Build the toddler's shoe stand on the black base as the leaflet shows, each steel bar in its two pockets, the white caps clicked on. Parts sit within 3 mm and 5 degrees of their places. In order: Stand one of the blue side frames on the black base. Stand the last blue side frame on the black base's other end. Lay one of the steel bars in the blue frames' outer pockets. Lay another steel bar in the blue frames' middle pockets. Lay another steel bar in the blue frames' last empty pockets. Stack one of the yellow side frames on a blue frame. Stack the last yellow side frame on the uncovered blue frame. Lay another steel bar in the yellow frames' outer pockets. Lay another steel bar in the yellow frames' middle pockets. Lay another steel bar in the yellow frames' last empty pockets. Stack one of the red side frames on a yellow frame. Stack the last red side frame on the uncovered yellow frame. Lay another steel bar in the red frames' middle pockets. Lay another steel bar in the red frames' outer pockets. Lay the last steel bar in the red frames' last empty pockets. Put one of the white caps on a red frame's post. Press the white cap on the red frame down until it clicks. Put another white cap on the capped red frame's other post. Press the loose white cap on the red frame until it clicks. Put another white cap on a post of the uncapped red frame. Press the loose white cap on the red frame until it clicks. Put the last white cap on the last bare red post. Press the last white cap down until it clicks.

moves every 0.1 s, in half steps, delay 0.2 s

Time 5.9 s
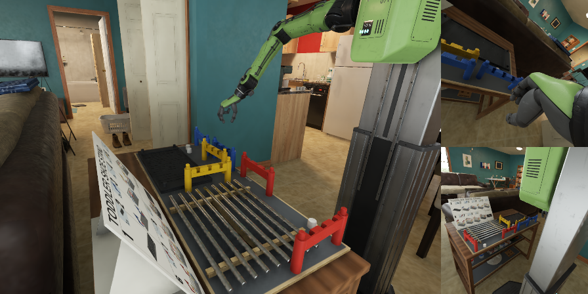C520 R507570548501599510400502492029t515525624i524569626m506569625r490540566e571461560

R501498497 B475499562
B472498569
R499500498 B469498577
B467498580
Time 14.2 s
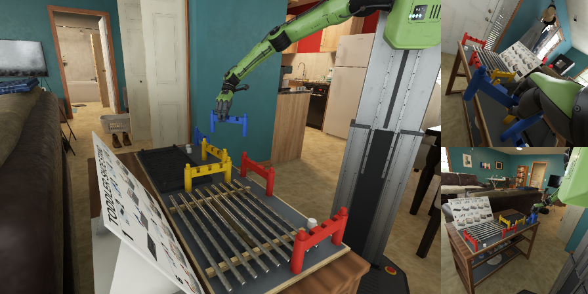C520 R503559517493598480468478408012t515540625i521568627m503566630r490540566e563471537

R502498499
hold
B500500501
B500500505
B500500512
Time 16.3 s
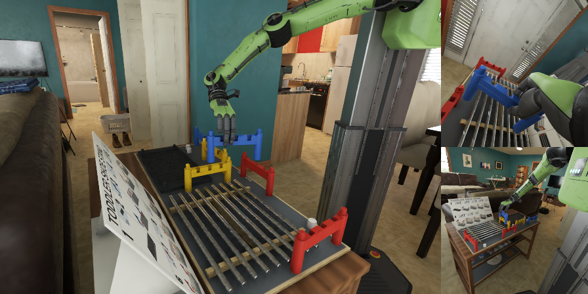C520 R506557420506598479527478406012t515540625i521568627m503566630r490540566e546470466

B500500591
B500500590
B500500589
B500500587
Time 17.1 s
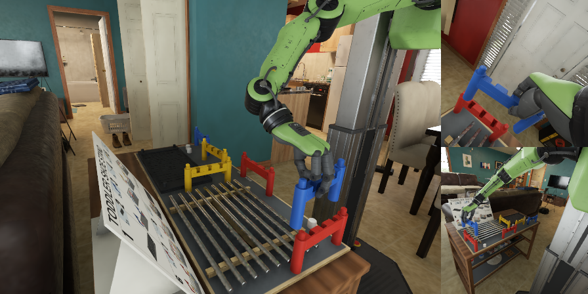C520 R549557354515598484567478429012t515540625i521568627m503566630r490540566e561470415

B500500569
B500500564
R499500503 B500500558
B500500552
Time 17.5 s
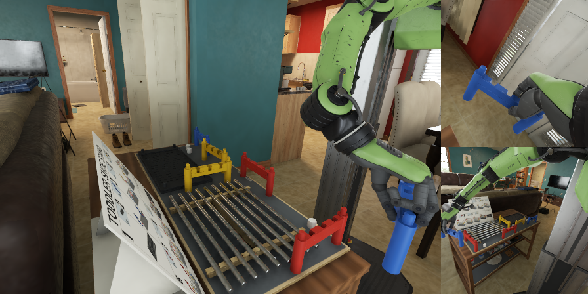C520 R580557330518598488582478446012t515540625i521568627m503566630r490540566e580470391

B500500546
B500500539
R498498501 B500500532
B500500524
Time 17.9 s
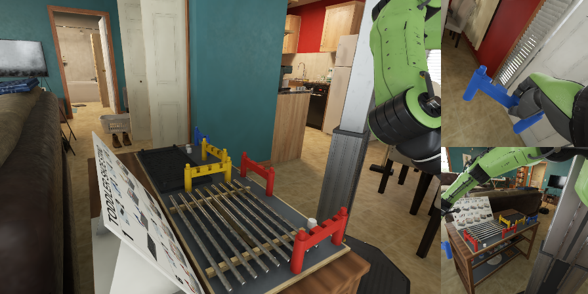C520 R602558319520598490588478459012t515540625i521568627m503566630r490540566e592470380

B500500517
R496500501 B500500510
B499500503
B495500497
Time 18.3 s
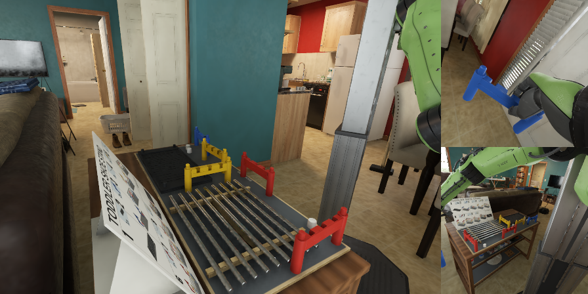C520 R612557315520598492591478465012t515540625i521568627m503566630r490540566e597470376

R501498502 B489500493
B482500489
B475500485
B468500482
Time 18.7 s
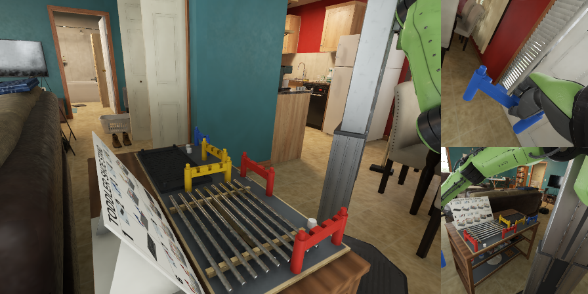C520 R610558316520598492591478464012t515540625i521568627m503566630r490540566e595470378

B462500478
R496498501 B457501475
B451501472
B446501470
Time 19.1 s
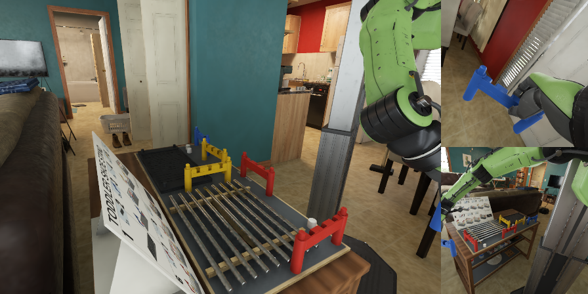C520 R590558328520598491589478459012t515540625i521568627m503566630r490540566e575470392

B441501468
B437502464
B433502463
B430502461
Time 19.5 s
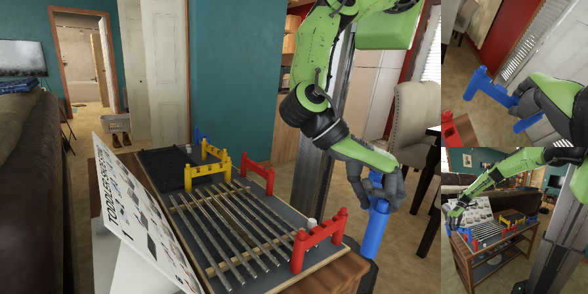C520 R563558345519598489585478453012t515540625i521568627m503566630r490540566e557470408

R499498503 B427503460
B425503458
B423503459
B422503459
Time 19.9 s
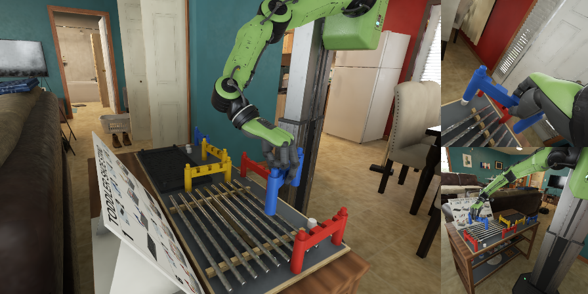C520 R522558379517598487579478442012t515540625i521568627m503566631r490540566e520470446

B421503457
B422503458
B423503458
B424503458
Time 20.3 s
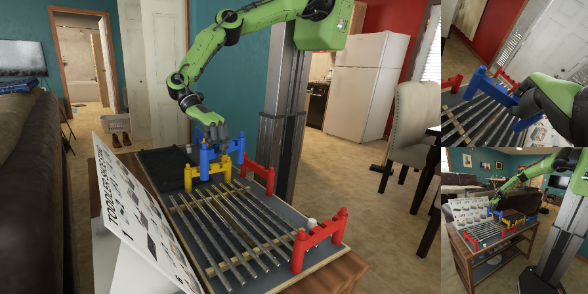C520 R486557416516598485571478434012t515540625i521568627m503566630r490540566e492470483

B426503460
B428503462
B432503464
B435503466
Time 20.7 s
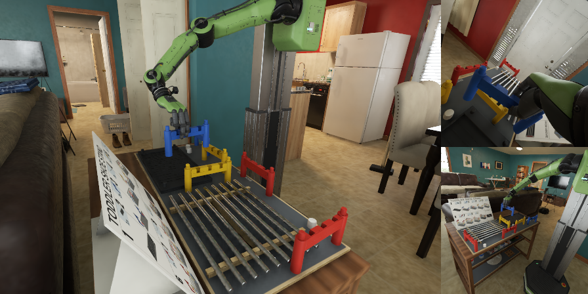C520 R456557457514598483563478426012t515540625i521568627m503566630r490540566e470470522

B439502468
B444502471
B449502473
B454502476
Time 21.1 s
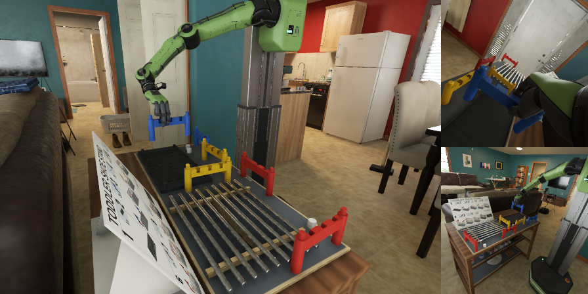C520 R434557494512598481555478420012t515540625i521568627m503566631r490540566e455470556

R503500497 B460501480
B466501484
B472501486
B478501488
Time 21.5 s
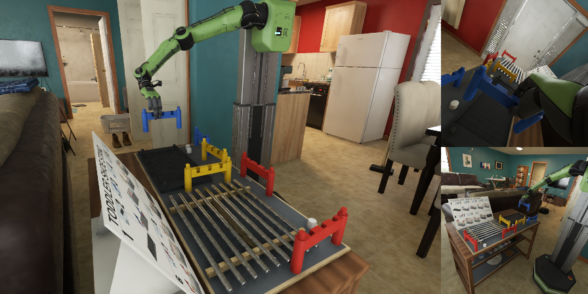C520 R422557520511597480550478416012t515540625i521568627m503566630r490540566e447470579

B486501493
B492501496
hold
hold
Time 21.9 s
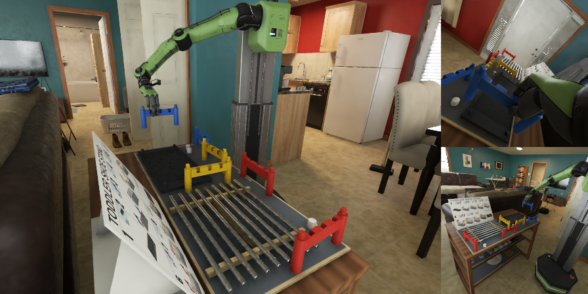C520 R417557532510597480547478415012t515540625i521568627m503566631r490540566e445470588

hold
hold
R501498502
hold
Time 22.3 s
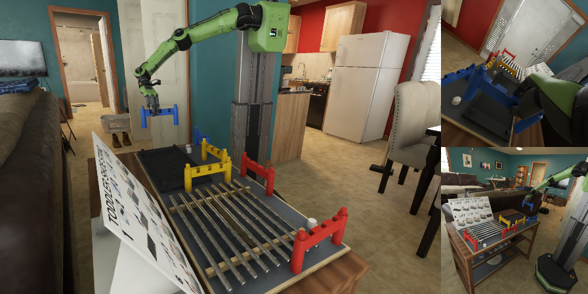C520 R417558532510598481547478415012t515540625i521568627m503566631r490540566e444470588

hold
hold
R494488496 B500500500
R486478490
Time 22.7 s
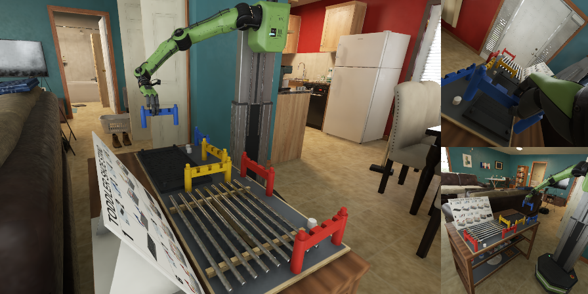C520 R417557532510598481547478415012t515540625i521568627m503566631r490540566e444470589

R477466485
R474460482
R477462483500502500500
R485472488
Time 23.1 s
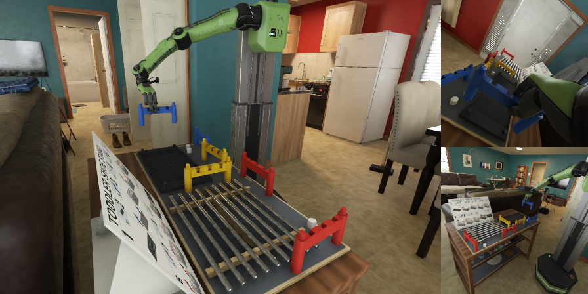C520 R413553530510598480547478415012t515540625i521568627m503566631r490540566e444468586

R492484495
hold
hold
hold
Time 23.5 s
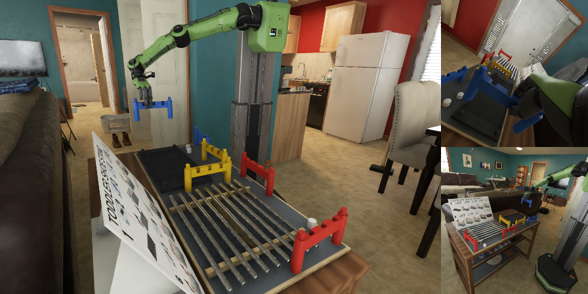C520 R410548528510598480546478414012t515540625i521568627m503566631r490540566e443467584

B500500504
B498500514
B497500523
R504498499 B497500523
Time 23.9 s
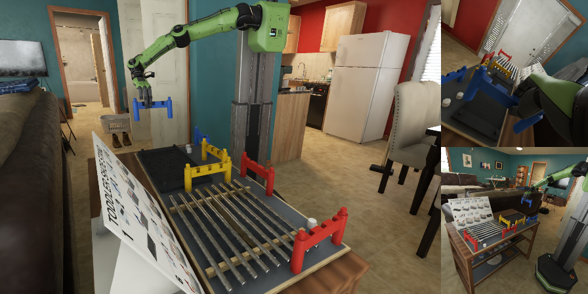C520 R411548527510598480547478414012t515540625i521568627m503566631r490540566e444467584

R502498499
hold
hold
hold
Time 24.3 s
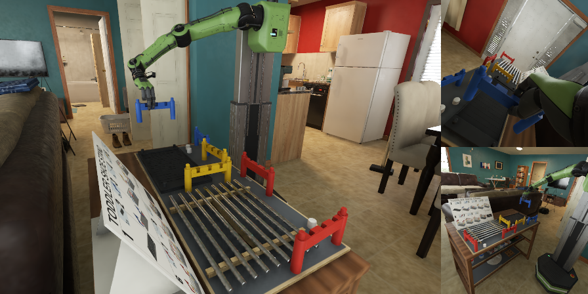C520 R415548520511598481551478417012t515540625i521568627m503566631r490540566e445467578

hold
hold
hold
R500502500
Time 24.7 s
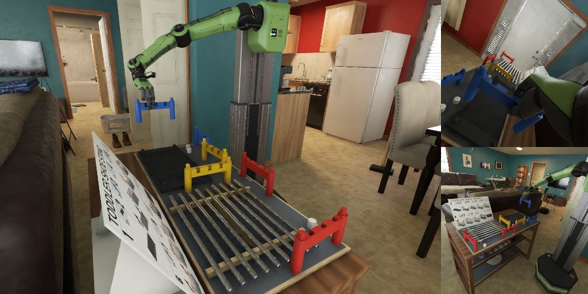C520 R415548521511598481551478417012t515540625i521568627m503566631r490540566e445467579

R500510500e500510500
R501524502e500526500
R500538500e500538500
R500550500e501548502
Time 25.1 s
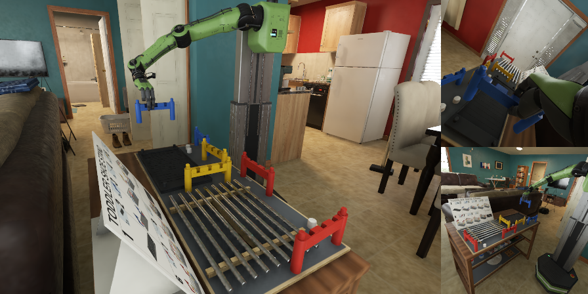C520 R415550521511598481551478417012t515540625i521568627m503566631r490540566e445469579

R499558498e501552502
R500556500e501550502
R499550498e500548500
R497548499e500548500
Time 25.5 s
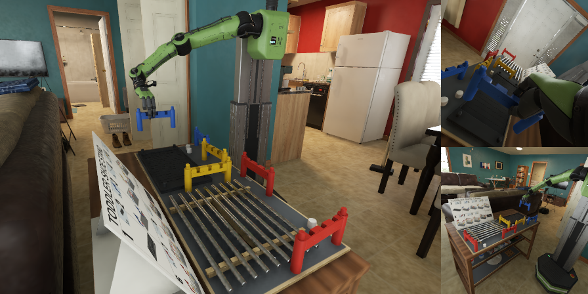C520 R415561521510598481550478416012t515540625i521568627m503566631r490540566e445479579

R497548499e500546500
R497548499e500546500
R499548498e500546500
R500544500e499546498
